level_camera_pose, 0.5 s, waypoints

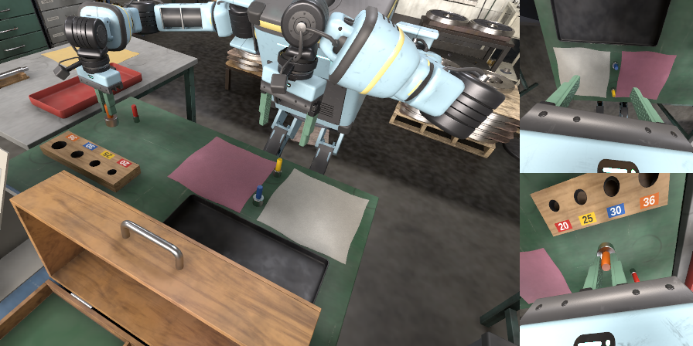R -383 490 748, 2 100 0, -88 1 48, 15. L 87 343 511, 0 100 -1, -79 0 61, 91. Base. Camera 634, 7 68 73, 99 -11 0
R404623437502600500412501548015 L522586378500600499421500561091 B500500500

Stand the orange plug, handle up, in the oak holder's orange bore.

R378622428501600498412502548000 L551595371499600500441500581076
